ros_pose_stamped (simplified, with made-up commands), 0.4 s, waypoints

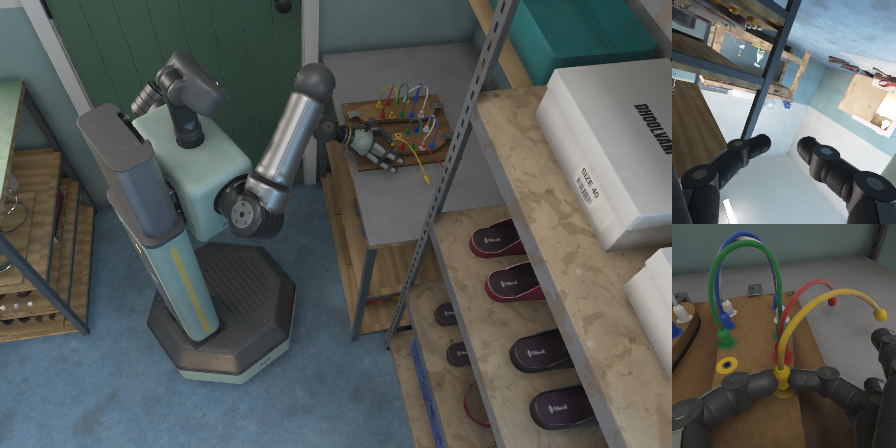R 612 -186 828, 76 -55 -35, -58 -81 1, 6, tips 0 -14 130, 23 78 145, 0 10 132, -23 77 145. L -82 306 406, -99 -9 -7, 11 -95 -30, 21, tips 0 20 145, 23 -101 130, 0 -19 147, -23 -102 129. Base. Camera -277 -879 2089, 37 39 -84, 76 -64 4
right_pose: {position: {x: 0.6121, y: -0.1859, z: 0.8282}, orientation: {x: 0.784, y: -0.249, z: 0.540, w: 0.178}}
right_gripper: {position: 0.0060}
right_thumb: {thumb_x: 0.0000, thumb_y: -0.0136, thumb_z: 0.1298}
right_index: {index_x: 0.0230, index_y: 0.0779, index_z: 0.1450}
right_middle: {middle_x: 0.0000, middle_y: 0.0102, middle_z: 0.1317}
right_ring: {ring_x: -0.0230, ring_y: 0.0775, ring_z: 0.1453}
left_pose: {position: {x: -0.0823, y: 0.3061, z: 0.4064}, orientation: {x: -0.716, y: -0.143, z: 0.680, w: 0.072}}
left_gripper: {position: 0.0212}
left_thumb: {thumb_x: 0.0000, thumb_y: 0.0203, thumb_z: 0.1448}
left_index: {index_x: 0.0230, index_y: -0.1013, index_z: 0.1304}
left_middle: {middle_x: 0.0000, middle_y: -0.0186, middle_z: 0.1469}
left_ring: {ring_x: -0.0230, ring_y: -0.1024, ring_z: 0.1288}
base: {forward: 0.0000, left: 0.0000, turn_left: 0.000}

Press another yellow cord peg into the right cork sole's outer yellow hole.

right_pose: {position: {x: 0.6129, y: -0.1862, z: 0.8284}, orientation: {x: 0.785, y: -0.249, z: 0.539, w: 0.177}}
right_gripper: {position: 0.0032}
right_thumb: {thumb_x: 0.0000, thumb_y: -0.0146, thumb_z: 0.1298}
right_index: {index_x: 0.0230, index_y: 0.0778, index_z: 0.1451}
right_middle: {middle_x: 0.0000, middle_y: 0.0101, middle_z: 0.1318}
right_ring: {ring_x: -0.0230, ring_y: 0.0774, ring_z: 0.1453}
left_pose: {position: {x: -0.0822, y: 0.3061, z: 0.4065}, orientation: {x: -0.716, y: -0.143, z: 0.680, w: 0.073}}
left_gripper: {position: 0.0209}
left_thumb: {thumb_x: 0.0000, thumb_y: 0.0198, thumb_z: 0.1448}
left_index: {index_x: 0.0230, index_y: -0.1031, index_z: 0.1293}
left_middle: {middle_x: 0.0000, middle_y: -0.0181, middle_z: 0.1469}
left_ring: {ring_x: -0.0230, ring_y: -0.1020, ring_z: 0.1290}
base: {forward: 0.0001, left: 0.0000, turn_left: 0.000}
